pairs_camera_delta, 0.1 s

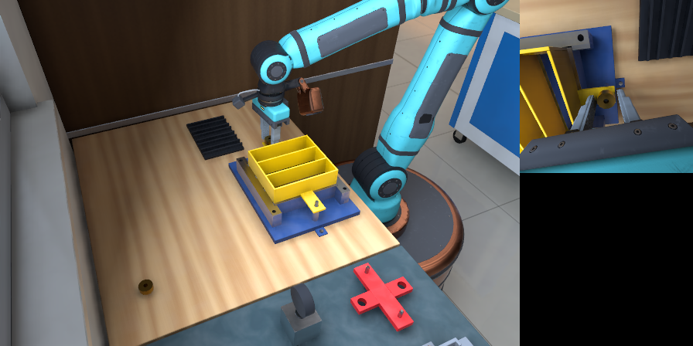R 27 -91 1150, 1 75 66, -51 -56 65, 39. Camera 765, 0 -75 -66

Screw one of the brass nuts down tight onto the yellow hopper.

position x=+0 y=+0 z=+0 rotation rx=+0.0 ry=-22.5 rz=-19.8
